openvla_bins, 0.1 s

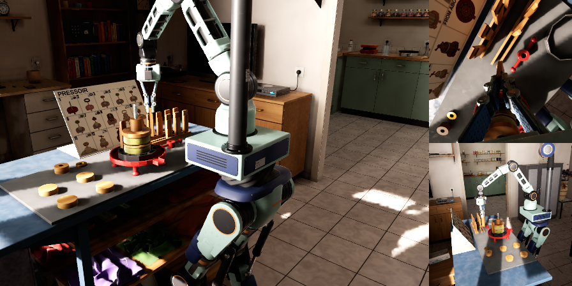R -275 -152 1544, -1 94 34, 99 -3 12, 7. Base. Camera 1363, 1 -94 -33

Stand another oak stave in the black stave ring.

124 128 119 129 97 117 0 128 128 128
